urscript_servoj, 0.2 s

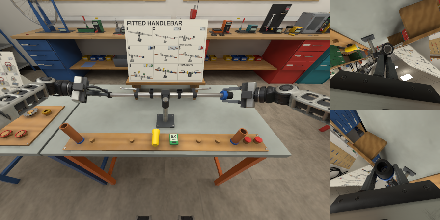R joints 60 66 -73 77 145 -40 42, 567 -310 991, 56 69 -46, -64 1 -77, 47. L joints 62 52 -65 51 147 -78 48, 555 293 1017, 22 -92 -34, 83 -1 56, 9. Torso joints 471. Base. Head 0 46. Camera 121 0 1345, 70 0 -72, 0 -100 0
servoj([1.0414, 1.1480, -1.2822, 1.3424, 2.5222, -0.7024, 0.7265]) # right
rq_move(146) # right
servoj([1.0744, 0.9064, -1.1286, 0.8860, 2.5658, -1.3626, 0.8366]) # left
rq_move(234) # left
set_torso([0.471])
set_base([0.000, 0.000, 0.0000])
set_head([-0.0007, 0.8017])

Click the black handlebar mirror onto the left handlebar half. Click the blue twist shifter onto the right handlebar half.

servoj([1.0431, 1.1481, -1.2835, 1.3463, 2.5201, -0.6992, 0.7300]) # right
rq_move(169) # right
servoj([1.0853, 0.8616, -1.0995, 0.9096, 2.4890, -1.3626, 1.0199]) # left
rq_move(255) # left
set_base([0.000, 0.000, -0.0003])
